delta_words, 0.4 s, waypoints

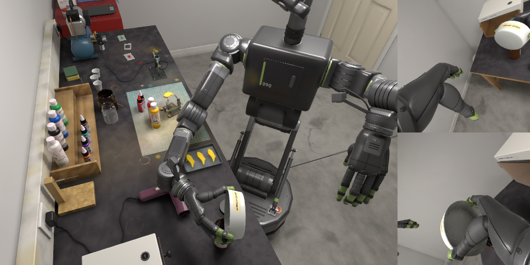R 96 661 348, 99 -3 -11, -11 4 -99, 96, tips 16 -23 117, 22 115 119, 4 115 121, -12 116 117, -28 106 101. L 373 557 384, 0 100 0, 44 0 90, 96, tips 15 12 123, 21 -106 124, 4 -106 125, -13 -107 122, -28 -104 102. Camera 856, 1 72 70, 100 -1 0

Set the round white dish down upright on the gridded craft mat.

R right 16 up 9 away 5 ccw 1 tipleft 18t494511503i497477506m503489502r502488504l500500500 L right 0 tipaway 0
